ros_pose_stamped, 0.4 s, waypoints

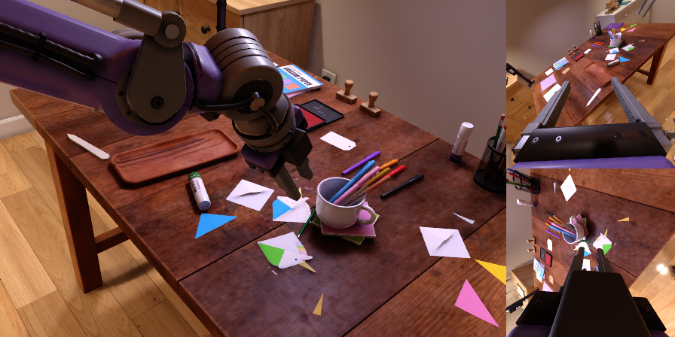R 284 -614 217, 42 -34 -84, -72 43 -54, 24. L 511 4 322, 25 -89 -38, -96 -16 -25, 80. Camera -256 -573 621, 81 4 -58, 9 -99 6
right_pose: {position: {x: 0.2837, y: -0.6144, z: 0.2166}, orientation: {x: -0.465, y: 0.839, z: -0.261, w: 0.106}}
right_gripper: {position: 0.0238}
left_pose: {position: {x: 0.5107, y: 0.0039, z: 0.3219}, orientation: {x: 0.589, y: -0.587, z: 0.484, w: 0.272}}
left_gripper: {position: 0.0800}

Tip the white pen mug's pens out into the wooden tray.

right_pose: {position: {x: 0.3767, y: -0.6512, z: 0.1727}, orientation: {x: -0.618, y: 0.753, z: -0.224, w: -0.046}}
left_pose: {position: {x: 0.5108, y: 0.0039, z: 0.3218}, orientation: {x: 0.589, y: -0.587, z: 0.484, w: 0.273}}
